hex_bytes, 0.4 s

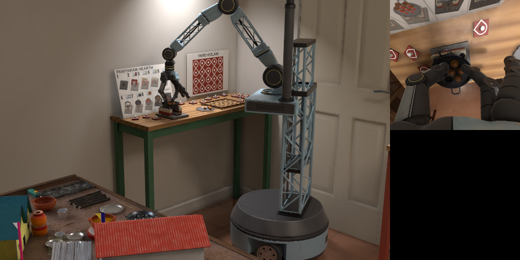R -162 662 3323, -2 100 -1, 88 2 48, 26, tips 0 -26 176, 30 113 166, 0 23 178, -30 117 164. Base. Camera 770, 0 25 97, 100 0 0

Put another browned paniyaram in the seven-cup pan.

7D6BE17B57E97F361AD4480080080080088E7938008008008008587AA800800800
